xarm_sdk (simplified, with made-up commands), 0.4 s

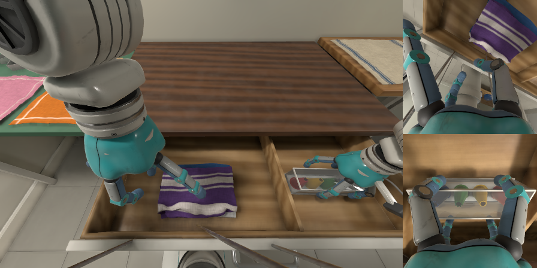R 253 -370 763, -1 1 -100, 73 69 0, 106, tips 0 -60 123, 60 0 123, 0 59 123, -59 0 123. L 210 93 928, -23 6 -97, 94 -26 -24, 24, tips 0 19 123, 96 0 108, 0 -19 123, -96 0 108. Base. Head -1 56. Camera 147 -1 1157, 56 -1 -83, -1 -100 0
right.set_servo_cartesian([252.7, -370.0, 763.1, -180.0, -0.6, 133.3])
right.set_gripper_position(712)
right.move_thumb(0.0, -59.6, 123.0)
right.move_index(59.8, 0.0, 123.1)
right.move_middle(0.0, 59.5, 123.3)
right.move_ring(-59.3, 0.0, 123.3)
left.set_servo_cartesian([209.9, 93.0, 927.5, -166.4, 0.0, 74.7])
left.set_gripper_position(165)
left.move_thumb(0.0, 18.9, 123.0)
left.move_index(96.4, 0.0, 108.4)
left.move_middle(0.0, -18.9, 123.2)
left.move_ring(-96.1, 0.0, 108.2)
base.move(0.0, 0.0, 0.0)
head.move(-0.7, 55.8)

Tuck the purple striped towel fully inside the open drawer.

right.set_servo_cartesian([253.5, -371.6, 832.7, -180.0, -0.6, 133.2])
right.move_thumb(0.0, -59.5, 123.0)
right.move_index(59.4, 0.0, 123.1)
right.move_middle(0.0, 59.6, 123.3)
right.move_ring(-60.1, 0.0, 123.2)
left.set_servo_cartesian([209.6, 92.9, 927.6, -166.4, 0.0, 74.8])
left.set_gripper_position(169)
left.move_thumb(0.0, 18.8, 122.6)
left.move_index(96.4, 0.0, 108.5)
left.move_middle(0.0, -19.1, 123.3)
left.move_ring(-96.2, 0.0, 108.2)
base.move(0.2, 0.0, 0.0)
